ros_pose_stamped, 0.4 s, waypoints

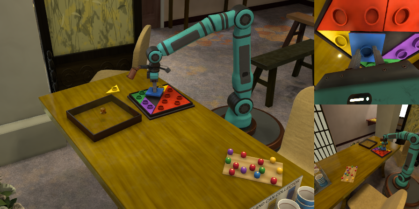R 588 -250 58, -1 2 -100, 64 77 1, 34. Base. Camera 1700 1205 1041, -53 -68 -51, -79 61 0
pose: {position: {x: 0.5881, y: -0.2499, z: 0.0580}, orientation: {x: -0.338, y: -0.941, z: -0.010, w: 0.007}}
gripper: {position: 0.0343}
base: {forward: 0.0000, left: 0.0000, turn_left: 0.000}

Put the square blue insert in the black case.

pose: {position: {x: 0.5878, y: -0.2499, z: 0.0409}, orientation: {x: -0.338, y: -0.941, z: -0.010, w: 0.007}}
gripper: {position: 0.0263}
base: {forward: 0.0002, left: 0.0001, turn_left: 0.000}
